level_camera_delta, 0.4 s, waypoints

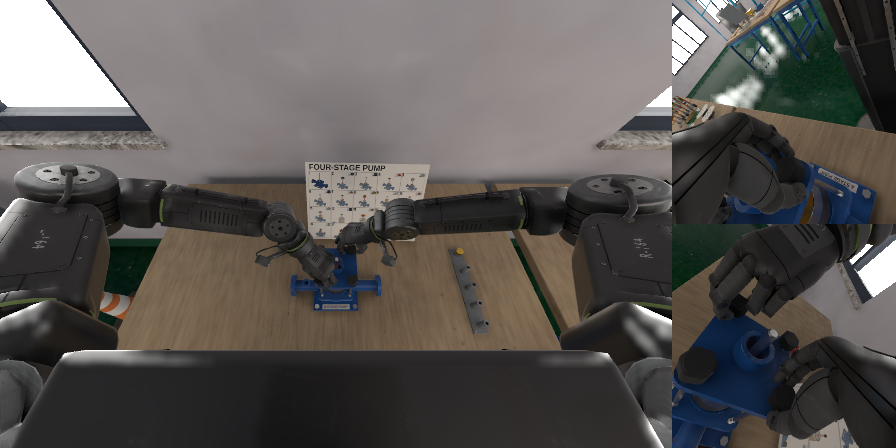R 42 562 270, 2 100 -1, -96 2 27, 27, tips 8 20 104, 20 59 105, 5 60 106, -8 34 48, -18 35 42. L -44 561 192, -2 100 1, -85 -2 53, 27, tips 14 -21 104, 21 -60 105, 5 -60 105, -8 -35 48, -18 -35 42. Base. Head 0 57. Camera 1589, 0 84 54, 100 0 0

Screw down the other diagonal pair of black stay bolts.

R501497506500405502507t504496500i500503500m501503499r500499505l500498505 L501499497500403499507t500504500i500498500m500498500r500499503l500501503 B501500500
